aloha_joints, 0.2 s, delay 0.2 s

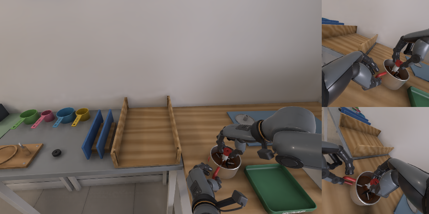R joints 115 96 -127 138 76 -28 26, 489 -187 91, 1 0 -100, 74 67 1, 16, tips 16 29 123, 25 60 125, 6 63 124, -14 43 56. L joints 21 11 -77 115 -39 -92 140, 420 -133 47, 54 -61 -57, -75 -66 0, 18, tips 17 -30 123, 25 -64 125, 6 -64 124, -13 -40 66. Torso joints 589. Base. Camera 137 9 520, 81 8 -59, 10 -99 0
[0.375, 0.193, -1.344, 1.999, -0.673, -1.608, 2.448, 0.19, 0.017, -0.030, 0.123, 0.025, -0.064, 0.125, 0.006, -0.064, 0.124, -0.013, -0.040, 0.066, 2.000, 1.674, -2.218, 2.410, 1.319, -0.491, 0.450, 0.17, 0.016, 0.029, 0.123, 0.025, 0.060, 0.125, 0.006, 0.063, 0.124, -0.014, 0.043, 0.056, 0.589, 0.000, 0.000, 0.000]

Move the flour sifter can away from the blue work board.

[0.375, 0.194, -1.343, 1.999, -0.673, -1.607, 2.448, 0.19, 0.017, -0.030, 0.123, 0.025, -0.064, 0.125, 0.006, -0.064, 0.125, -0.013, -0.040, 0.067, 1.915, 1.575, -1.993, 2.178, 2.212, -0.654, -0.685, 0.02, 0.022, 0.067, 0.105, 0.023, 0.039, 0.115, 0.006, 0.043, 0.113, -0.013, 0.043, 0.056, 0.588, 0.000, 0.000, 0.000]
